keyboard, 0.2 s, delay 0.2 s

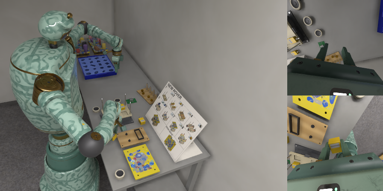R -118 882 805, -2 100 7, -50 5 -87, 33. L -149 783 1372, 1 100 0, 13 0 99, 45. Base. Camera 1008, 4 59 80, 100 -6 0

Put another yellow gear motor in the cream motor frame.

R> a6 r14 w31 k1 q18 l1 x13
